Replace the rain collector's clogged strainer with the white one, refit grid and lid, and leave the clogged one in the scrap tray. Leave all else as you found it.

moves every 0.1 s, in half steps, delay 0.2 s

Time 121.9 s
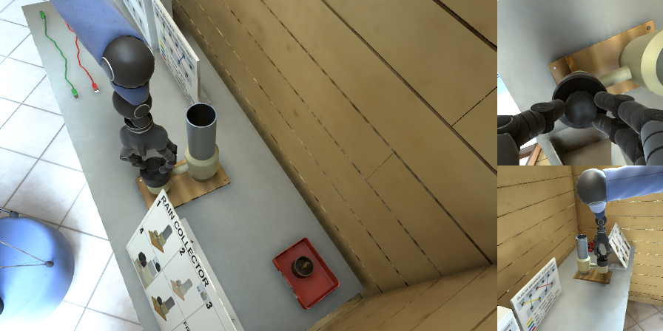C559 R453695354500600500600500507036t500470677i515527678m485528678e384567428

Rt500526491i500482495m500481494
Rt500531487i500479492m500477491
R499496498500506500500m500478492
R499496498500534500500i500480493m500478492e513488494
R499496498500564500500t500529488
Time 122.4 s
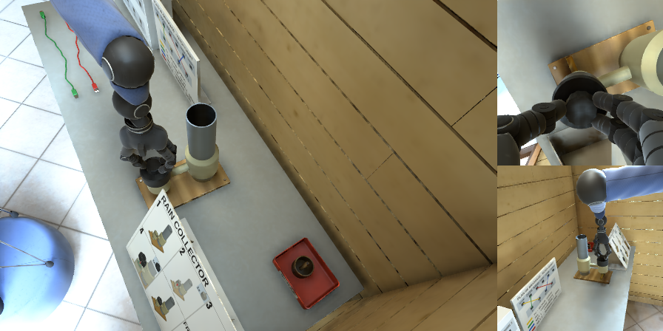C559 R453695354500600500600500507030t500472676i515524677m485526678e384567428

R499496498502584499500
R499496498502592499500e516472492
R499496498500596500500
R497498499500596500500
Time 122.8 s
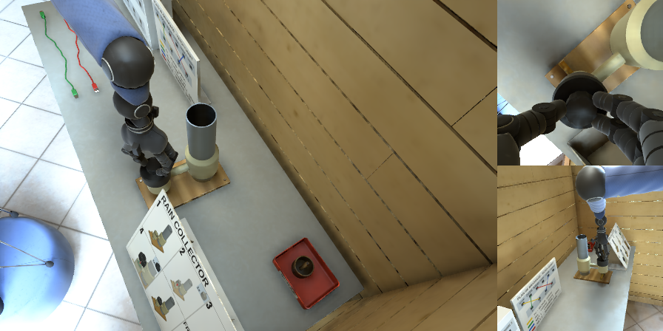C559 R453695355500600500594500466030t500472676i515524677m485526678e386563427

R497496499502596499500e516470488
R497496499502594499500
R499496498500594500500e519470485
R499496498500594500500
